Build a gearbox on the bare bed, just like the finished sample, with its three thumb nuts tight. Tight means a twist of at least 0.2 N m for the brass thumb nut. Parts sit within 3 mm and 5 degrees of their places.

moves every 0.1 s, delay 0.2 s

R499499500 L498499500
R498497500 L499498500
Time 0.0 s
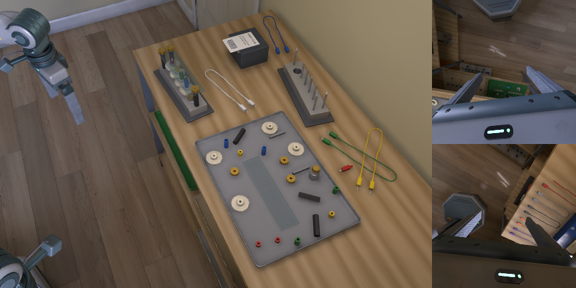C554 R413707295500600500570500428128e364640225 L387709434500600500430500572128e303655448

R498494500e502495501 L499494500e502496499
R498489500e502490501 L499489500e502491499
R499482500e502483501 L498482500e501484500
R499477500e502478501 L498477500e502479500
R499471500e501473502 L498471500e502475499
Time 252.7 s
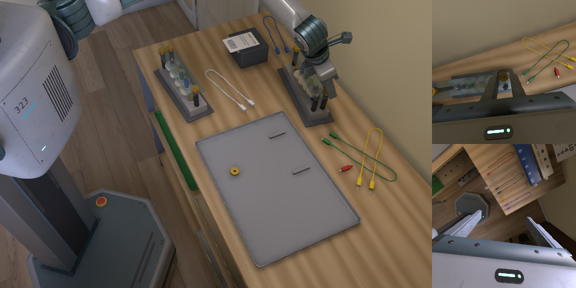C554 R418646259500600500474500403128e333579264 L580727464540591511525500403028e493639511

L480498501e492498511
L475499497
L476499495
L484499492
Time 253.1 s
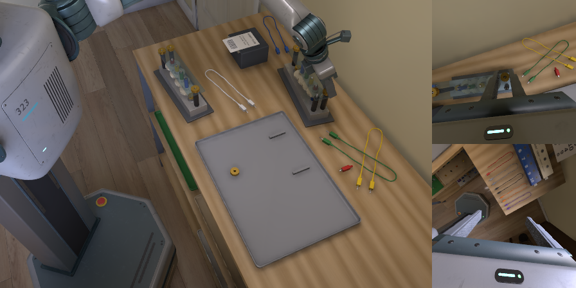C554 R418646258500600500474500403128e332580264 L578727464541591510524499403028e492638513

L495499490
L508499493
L518499499
L523499503
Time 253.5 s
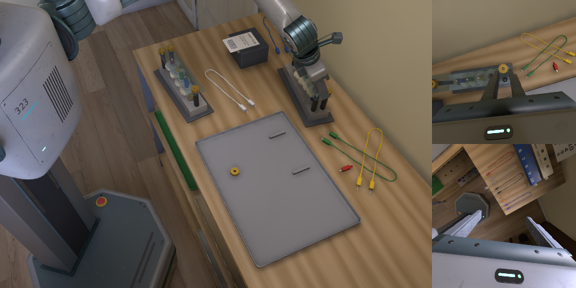C554 R417646259500600500474500403128e332580264 L573727462541591510525500403028e490638515

L523499505
L514499508
L504499510
L491498507
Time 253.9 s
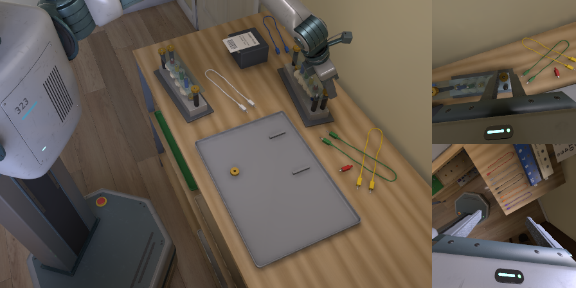C554 R418646259500600500474500403128e333579264 L580727464540591511525500403028e493638511

L481498502
L476498497
L475499495
L484500491e501495498
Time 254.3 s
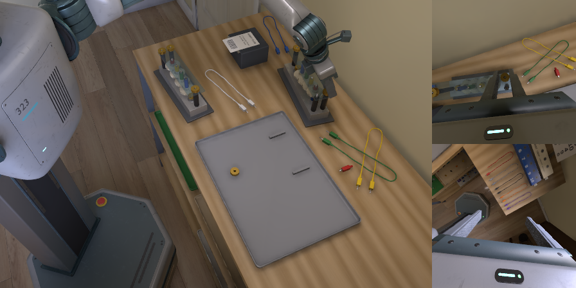C554 R418646258500600500474500403128e332580264 L578727464541591510524500403028e492639513

L495500490e506496491
L508500493e509497487
L518499499e510503487
L523499503e509504488
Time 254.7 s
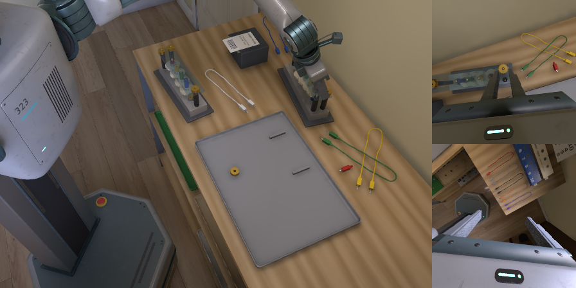C554 R417646259500600500474500403128e332580264 L574727462541591510525500403028e491638514

L523498505
L514499508
L503498510
L490498507
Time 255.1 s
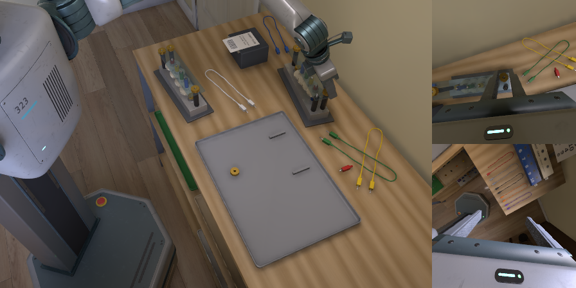C554 R418646259500600500474500403128e333579264 L580727464540591511525500403028e493638511

L481498501
L476499497
L476499495
L486499493
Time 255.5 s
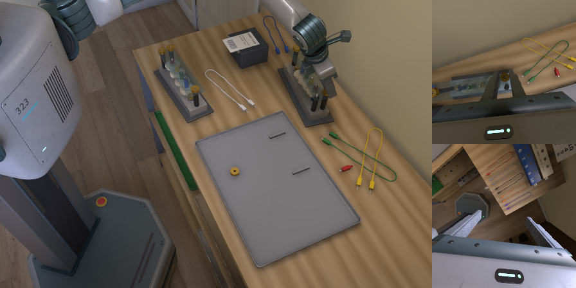C554 R418646258500600500474500403128e332579264 L578727464541591510524499403028e492638513

L499499492
L510500494
L515500498
L516499501
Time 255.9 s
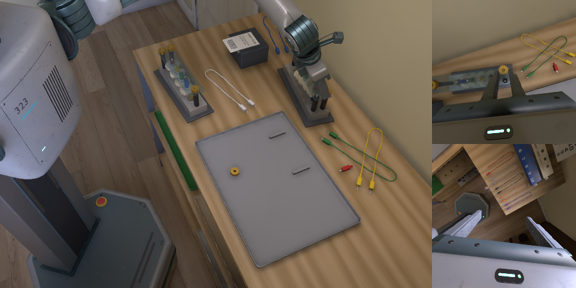C554 R417646259500600500474500403128e332579264 L574726462541591510525500403028e491638515

L514499503
L508498506e502498497
L501498509
L493498506
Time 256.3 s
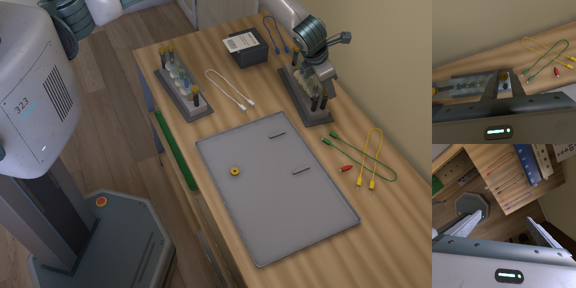C554 R418646259500600500474500403128e333579264 L579727463540591510525500403028e492639512

L486499503
L483499499
L483499497
L490499494
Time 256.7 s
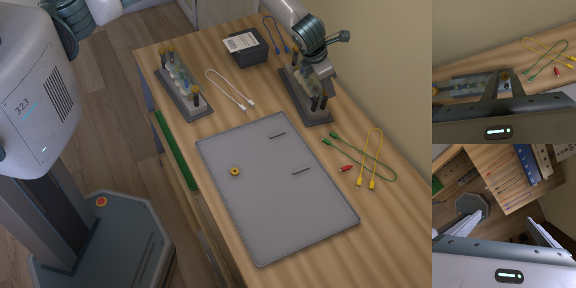C554 R418646258500600500474500403128e332579264 L578727464541591510524499403028e492638513

L497500491
L506500493
L512499497
L516499501
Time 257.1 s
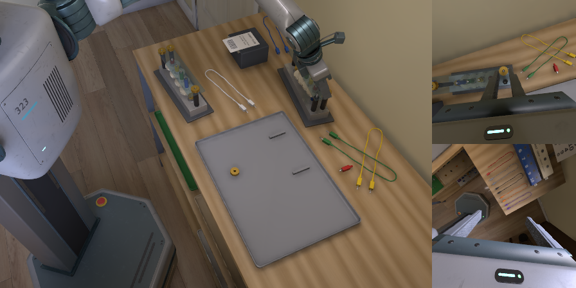C554 R418646259500600500474500403128e332579264 L575727462541591510525500403028e491638514

L516499502
L513499501
hold
L504498498
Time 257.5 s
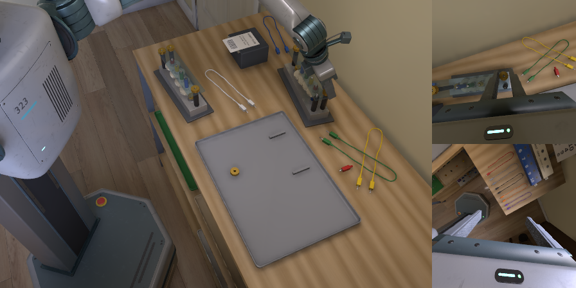C554 R418646259500600500474500403128e333579264 L579727463540591511525500403028e493638511

hold
hold
L500498497499497499500
L498498497500493499500
L496498497500488499500
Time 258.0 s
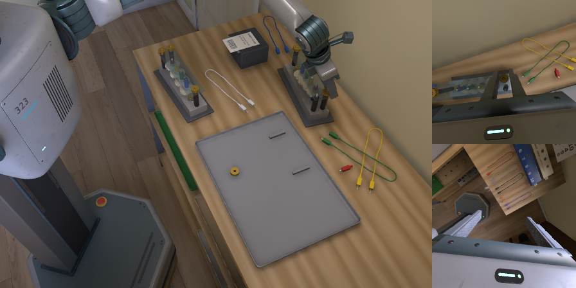C554 R418646259500600500474500403128e333579264 L580727464540591511525501403028e493639511

L493498497500484499500
L492498496499482499500e509497486
L491497497499481500500
L492497497499483500500
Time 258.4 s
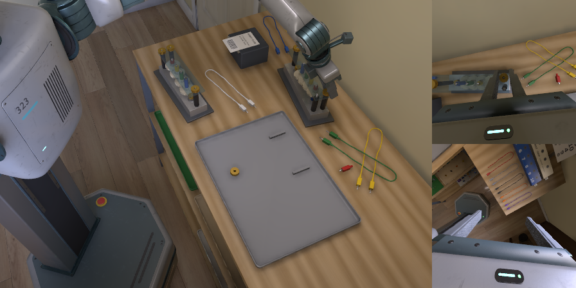C554 R418646259500600500474500403128e332579264 L579727464539591517538501407028e494639509

L493498498499486500500
hold
hold
L498499500500498500500
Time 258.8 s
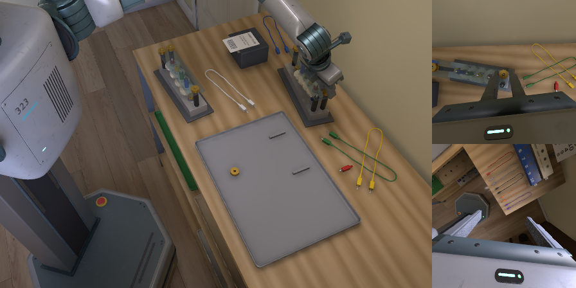C554 R418646258500600500474500403128e332579264 L577727463536591523554500416027e496638505

hold
hold
L499499500500500500473
hold
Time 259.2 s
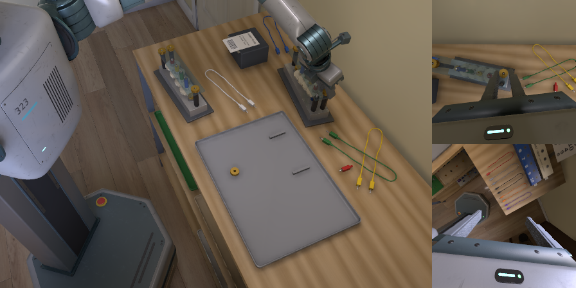C554 R418646258500600500474500403128e332579264 L577727463535591524556500417027e496638505

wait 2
L499499500500501500500
L499499500500508500500
L499499500500516500500
L500499500500522500500
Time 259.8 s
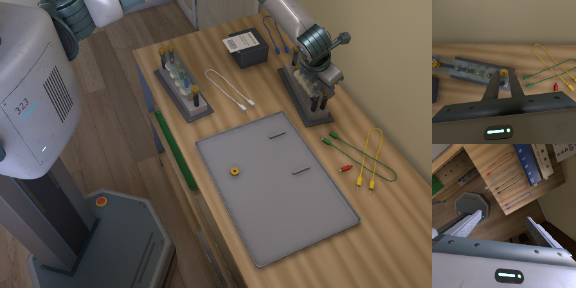C554 R418646258500600500474500403128e332580264 L576727463535591524556500417024e496638505

L500499500499523500500
L500499500500517500500
hold
hold
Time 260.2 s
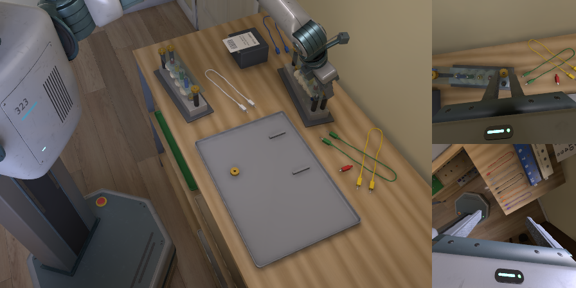C554 R417646259500600500474500403128e332580264 L576727463539591517539500408024e494638509

hold
hold
hold
L500499500499507500500
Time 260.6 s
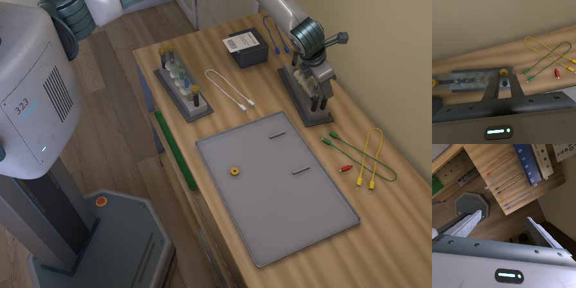C554 R418646258500600500474500403128e332579264 L576727463540591514532500405024e493638511

L500499500499512500500
L500499500499512499500
L499499500500507499500
hold
hold
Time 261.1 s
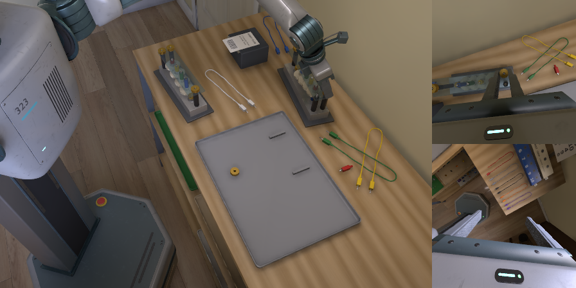C554 R418646258500600500474500403128e332579264 L577727463541591509523500403024e491639513

hold
L499499499500507500500
L499499500500512500500e496498505
L499499500500512500500
L499499500500508500500
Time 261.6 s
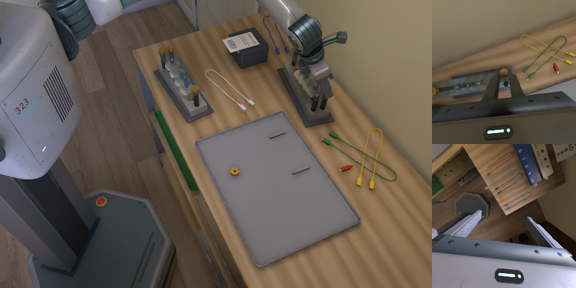C554 R418646258500600500474500403128e332579264 L577727463541591508520500402024e491639514

hold
hold
hold
L500499500500509500500
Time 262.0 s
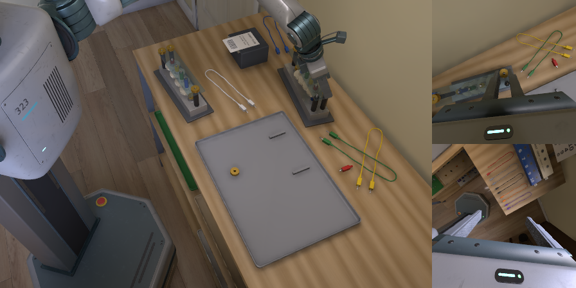C554 R418646259500600500474500403128e332580264 L576727463542591504510500401024e490638516

L500499500500516500500
L500499500500522500500
L499499500500524499500
L499499500500525499500
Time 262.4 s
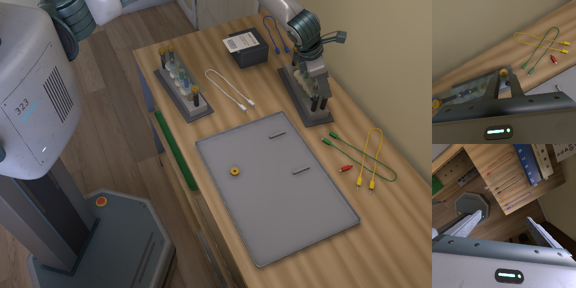C554 R418646258500600500474500403128e332580264 L577727463542591500500500400024e489638517

L499498499500524500500
L499498500500524500500
L499498499500523500500
L499498499500517499500
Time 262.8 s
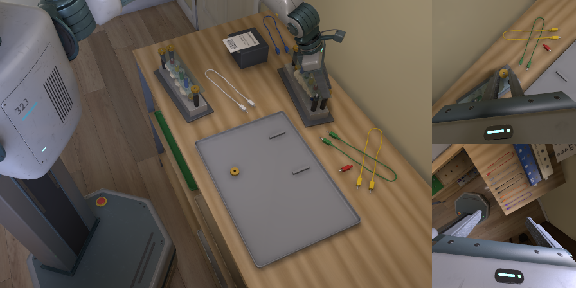C554 R418646259500600500474500403128e332580264 L577727463540591488473500404024e486640521

hold
hold
hold
hold
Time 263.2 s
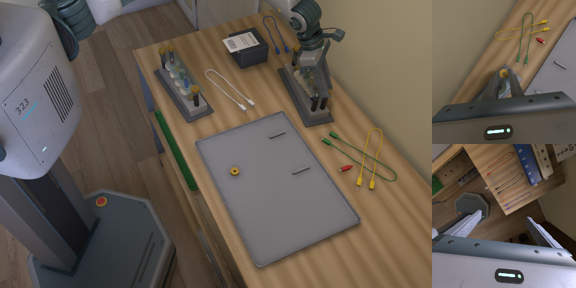C554 R418646259500600500474500403128e332580264 L577727463538591482457500410024e484641523

hold
L499498500500501500510
L499498500500501500507
hold
hold
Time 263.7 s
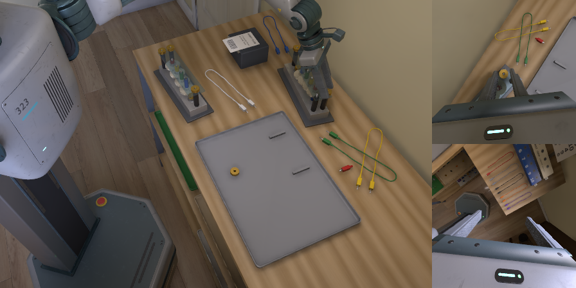C554 R418646259500600500474500403128e332580264 L577726463538591481457500410034e484641523

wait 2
L498489500e500491499
L496479497500499500500e499488500
L487475489500496500500
L475481480500493500500
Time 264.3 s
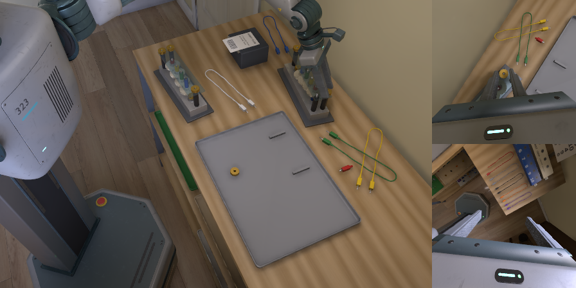C554 R418646259500600500474500403128e332580264 L576726463538591481456500410031e484641523

L462491470500489500500
L454499462500487500506
L448506457500485500500
L447512455500485500500e513498485
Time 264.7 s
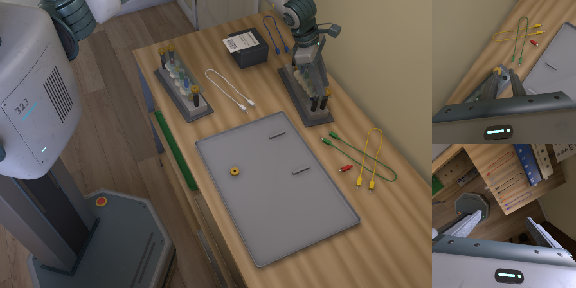C554 R418646259500600500474500403128e332580264 L570720458539591484462500407031e483637524

L446516455500485500500
L446519456500485501500
L446520456500485501500
L447520456500484500500
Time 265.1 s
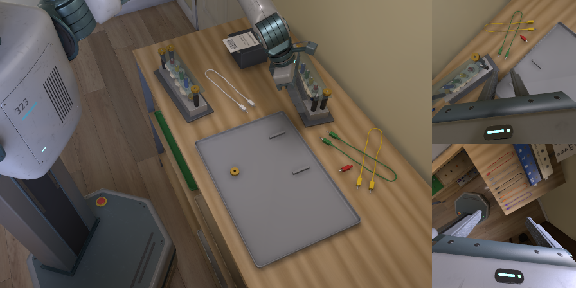C554 R418646258500600500474500403128e333579264 L553723445542590491478500402037e485636521

L447521456500484500500e531513458
L447521456499485500500e531514453
L447521457499485500500e531517448
L446521457500485500500
